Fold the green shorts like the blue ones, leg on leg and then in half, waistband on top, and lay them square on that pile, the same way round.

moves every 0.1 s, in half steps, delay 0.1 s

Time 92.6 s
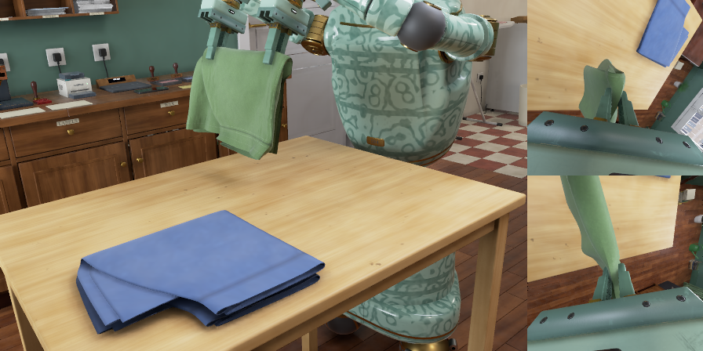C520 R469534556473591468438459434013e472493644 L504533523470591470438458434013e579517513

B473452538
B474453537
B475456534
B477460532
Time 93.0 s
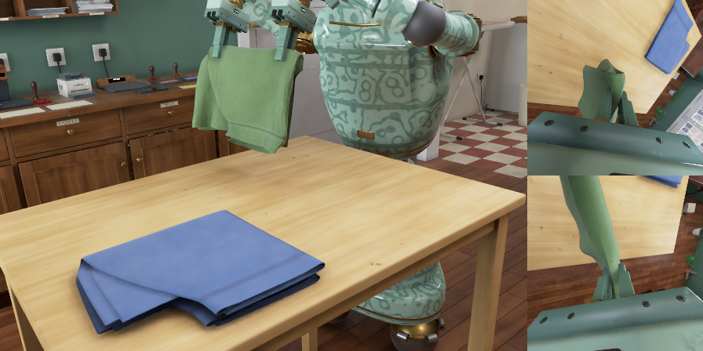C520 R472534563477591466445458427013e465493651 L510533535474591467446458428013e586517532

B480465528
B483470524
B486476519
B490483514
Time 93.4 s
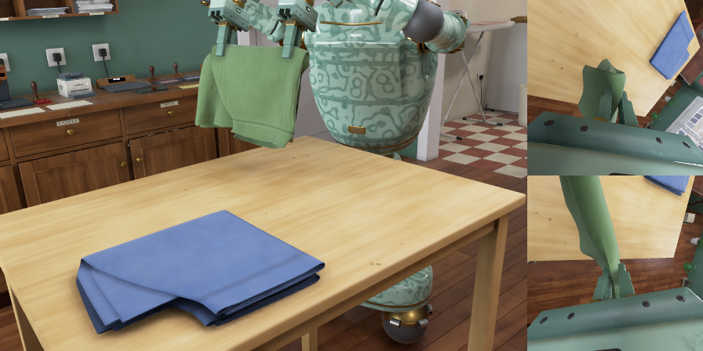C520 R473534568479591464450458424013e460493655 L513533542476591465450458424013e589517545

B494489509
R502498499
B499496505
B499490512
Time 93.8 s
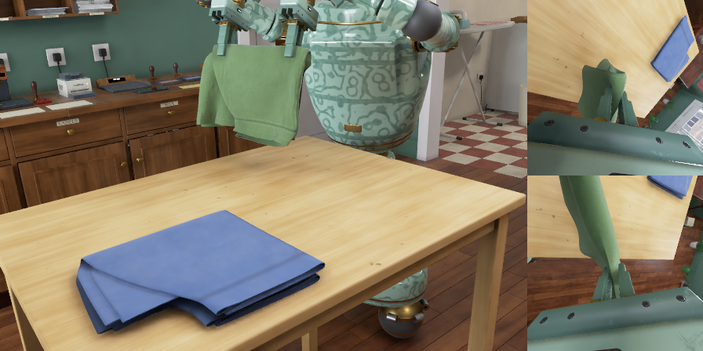C520 R473534569480591464452458423013e458493656 L514533544477591465452458423013e589517549

B499482523
B499476531
B499469539
L502498499500500500504 B500463547
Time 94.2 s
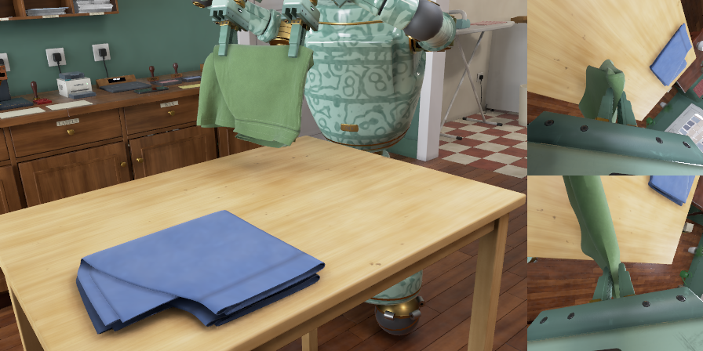C520 R474534566483591462458458420013e452493650 L517533544479591463458458420009e592517555

B500457554
B500452560
B499448566
B500444572
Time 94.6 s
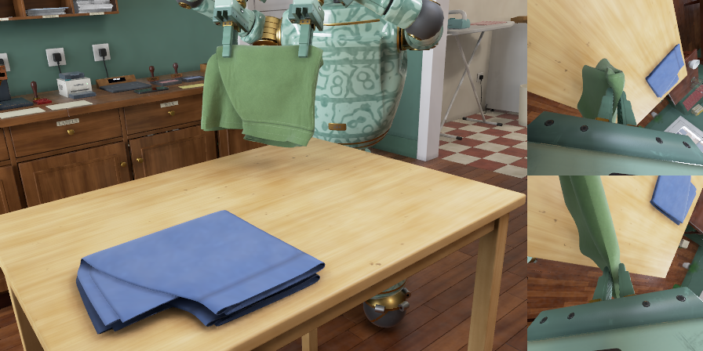C520 R478534557490591460474459413012e442493637 L524533543486591460474458413009e596517567

L501498502 B500440577
L499498502500500500504 B501438579
B501436581
R501498502501500502504 B501435582
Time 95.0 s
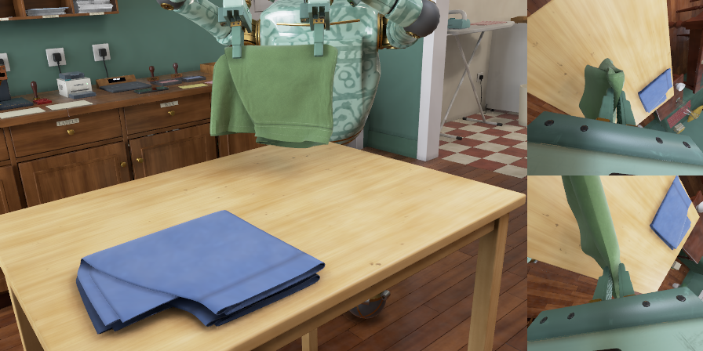C520 R485534549498591458492458409012e432493617 L532533545494591458492458410008e598517584

B501435582
B501435583
R498498501 B500437580
B500439578
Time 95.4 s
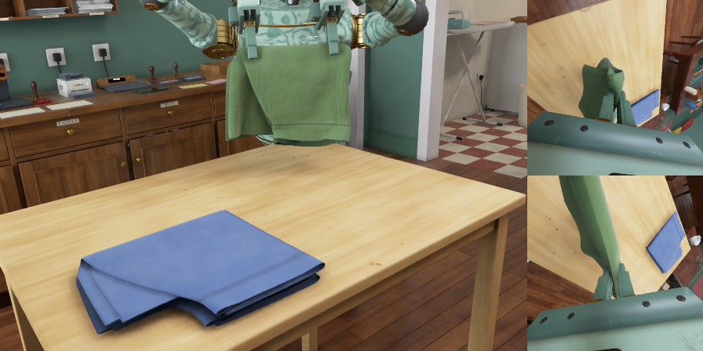C520 R495534540509591460516459410012e427493594 L542533549506591458516458411008e595517602

B500441574
B500445569
B500450564
L502498501500498500500 B500455558
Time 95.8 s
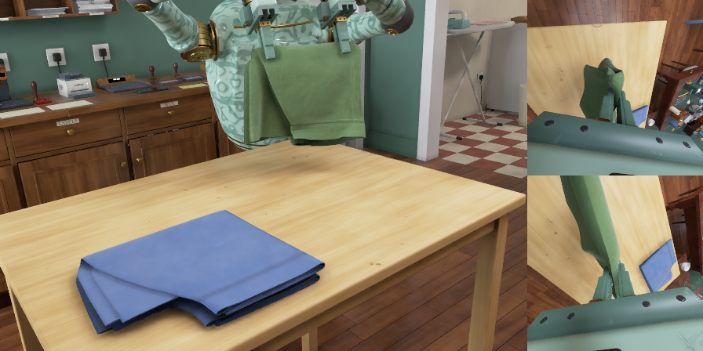C520 R503534536516591462532459415012e426493575 L548533553513591460532458415007e590517617

B500460551
B499466543
B499472535
B499479526
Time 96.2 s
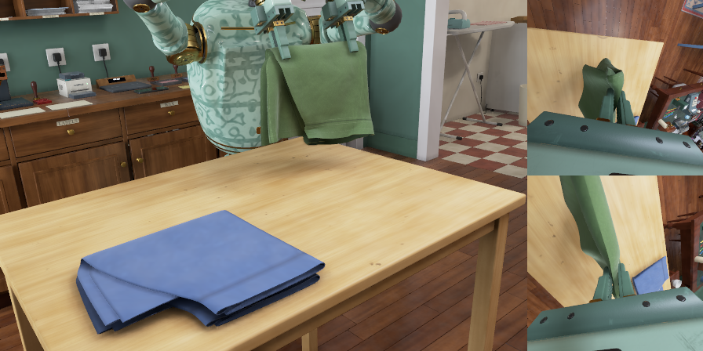C520 R511534533522591465545459421012e428493562 L552533557520591463545458421007e585517625

B499486518
B500493509
hold
hold
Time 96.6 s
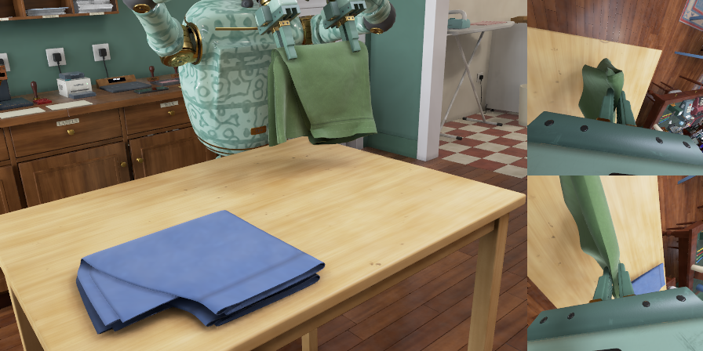C520 R513534533523591466548459422012e429493559 L553533558521591463548458423007e583517627

hold
L499498502
hold
hold
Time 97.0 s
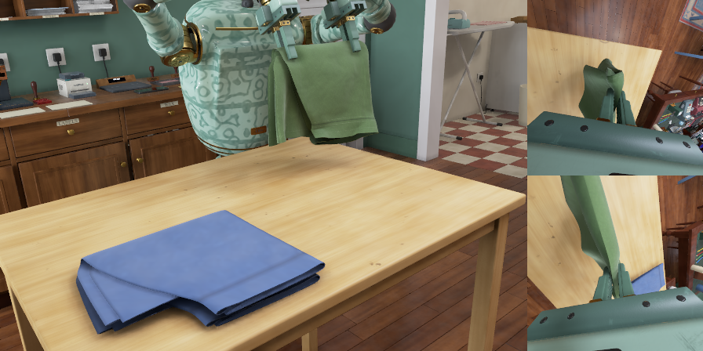C520 R513534533523591466548459422012e429493559 L553533558521591463548458423007e583517627

hold
hold
hold
hold
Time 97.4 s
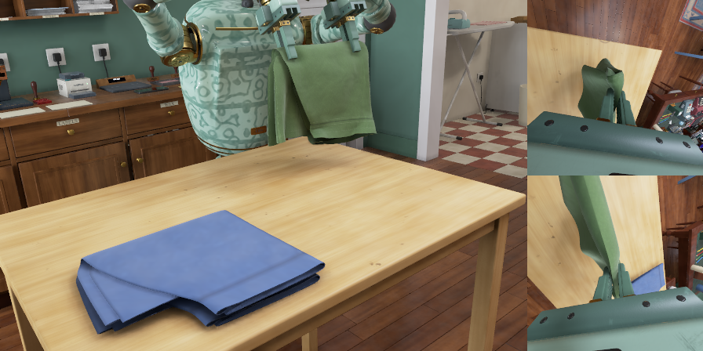C520 R513534533523591466548459422012e429493559 L553533558521591463548458423007e583517627

hold
hold
hold
hold
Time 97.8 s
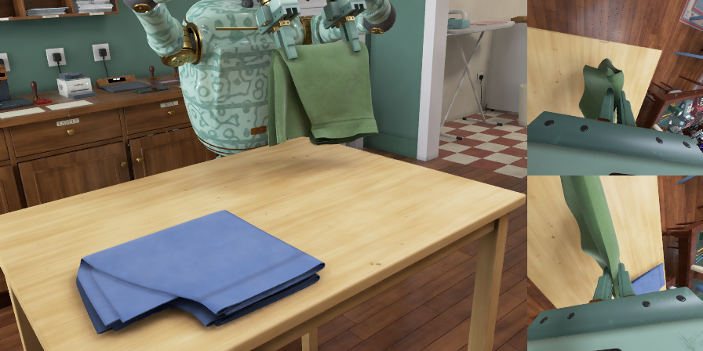C520 R513534533523591466548459422012e429493559 L553533558521591463548458423007e583517627

hold
hold
hold
hold
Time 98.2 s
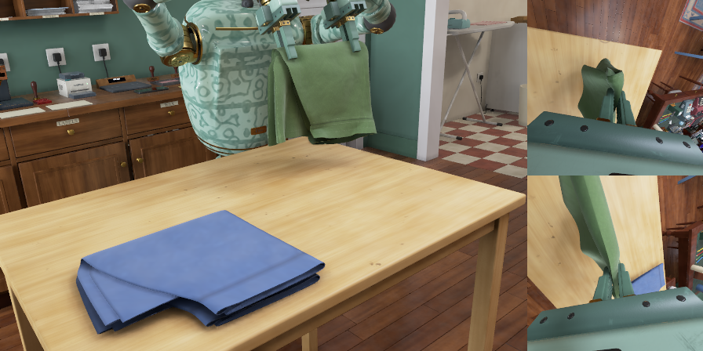C520 R513534533523591466548459422012e429493559 L553533558521591463548458423007e583517627

hold
hold
hold
R499498502500500500490 L499498502500500500490
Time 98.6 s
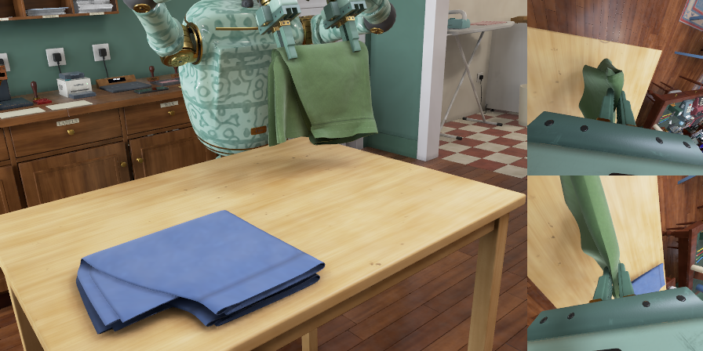C520 R513534533523591466548459422012e429493559 L553533558521591463548458423007e583517627

hold
hold
hold
hold
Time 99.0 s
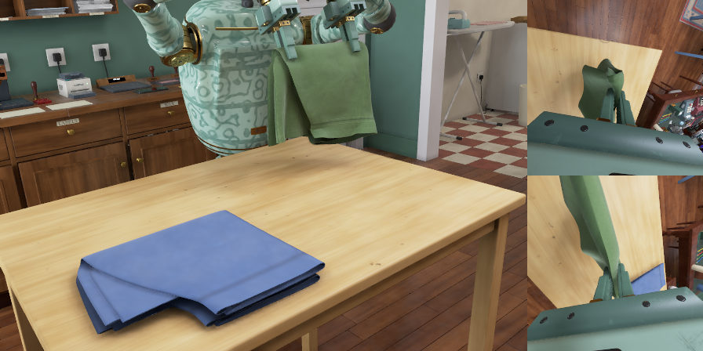C520 R513534533523591466547459422011e429493559 L553533558521591464548458423007e583517627

hold
B501498500
B502493500
B504487500
L498498499 B506480501
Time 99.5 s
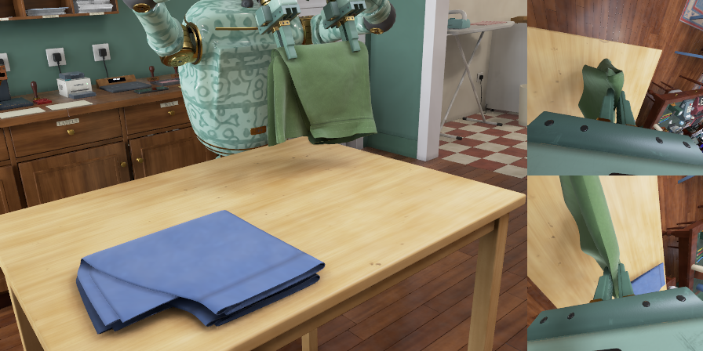C520 R512534532522591466547459422011e427493557 L552533557521591463548458423007e582517625

R498498499 B509474501
B511468501
B512463501
B513457501
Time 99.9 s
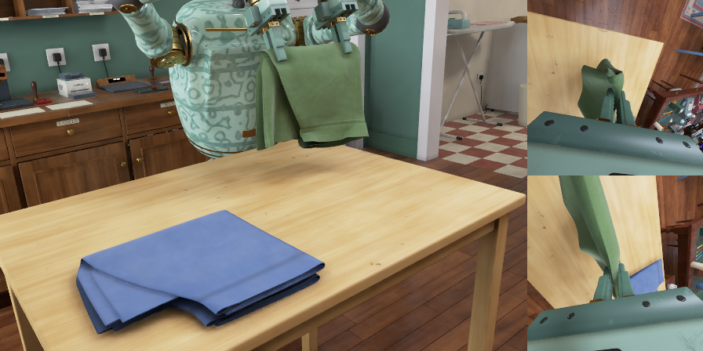C520 R503534521523591466548459422011e419493546 L543533546521591464548458423007e573517615

B515451501
B517448501
B518443501
B519440501
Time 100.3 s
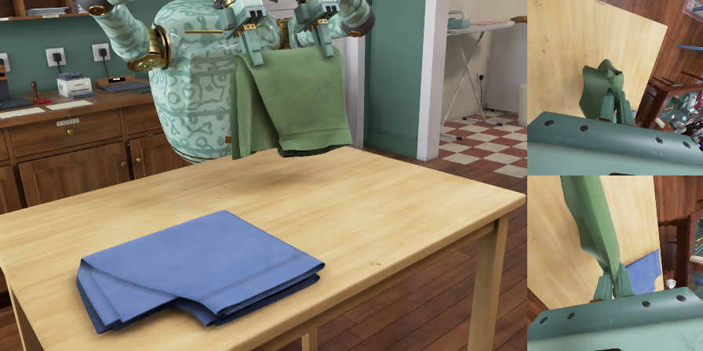C520 R488534504523591466548459422011e404493529 L528533529521591464548458423007e558517598

B520438502
B521436502
B521434502
B521433501
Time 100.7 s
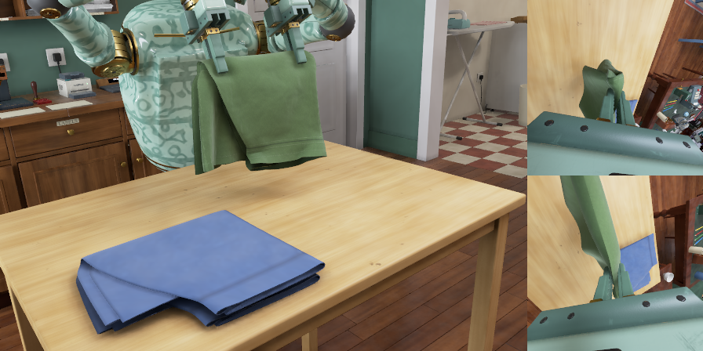C520 R470534482523591466548459423011e386493508 L510533508521591464549458423007e540517578

B522432501
B522433501
B522434502
B521436502
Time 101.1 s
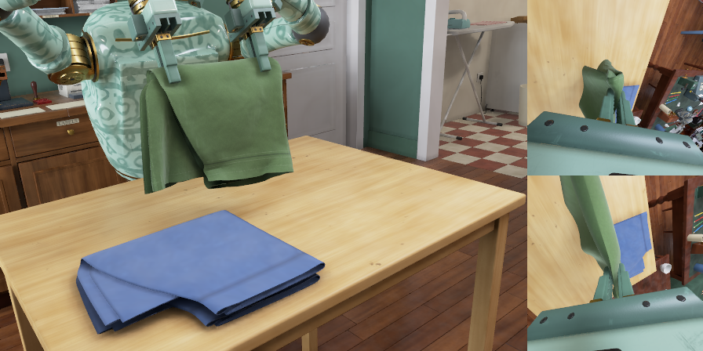C520 R454534463523591466548459423011e367493485 L494533489521591464549458423007e520517556

B520438502
B518441501
B517445501
R499496504498498501500 B517448501
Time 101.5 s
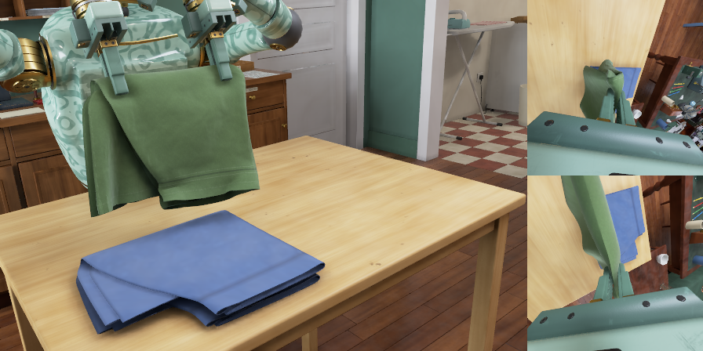C520 R435534440523591466549459423011e351493465 L475533466522591464549458424007e503517536

B515453501
R501498502 B513458501
B512463501
B511468501
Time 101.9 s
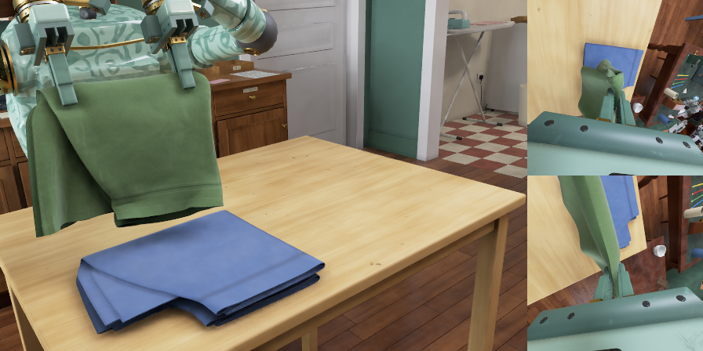C520 R424534427523591466549459423011e338493450 L464533453522591464549458424007e491517522

B508475501
B506481500
B504487500
hold
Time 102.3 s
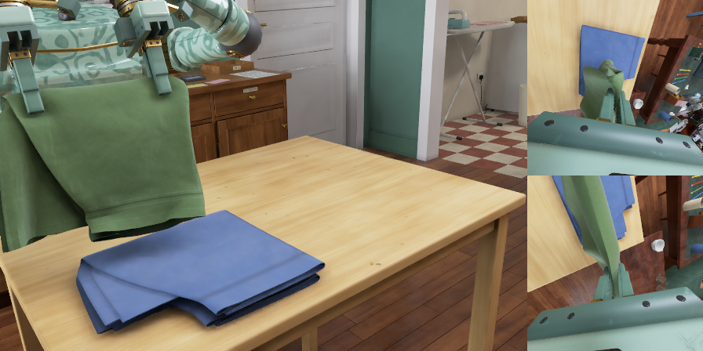C520 R417534419524591466550459424011e333493443 L457533445522591464549458424007e485517515

hold
hold
hold
hold
